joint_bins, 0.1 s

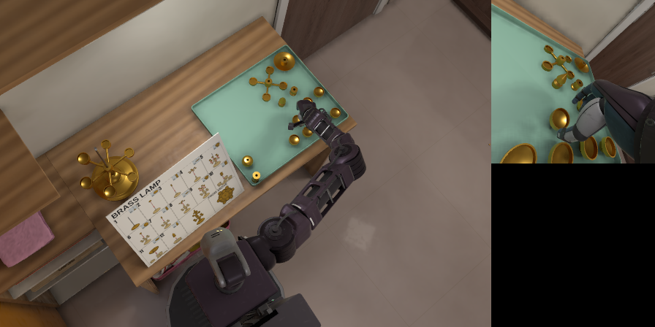R joints 68 78 -112 70 65 -14 49, 428 -563 58, 1 1 -100, 89 -46 0, 35, tips 12 7 104, 12 71 105, 6 37 62, -8 34 55, -18 32 50. Torso joints 680. Base. Camera -15 79 1688, 23 -22 -95, -54 -84 6

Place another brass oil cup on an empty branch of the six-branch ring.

127 128 130 128 128 128 127 111 128 128 128 128 128 128 128 128 128 128 128 128 128 128 128 128 128 128 128
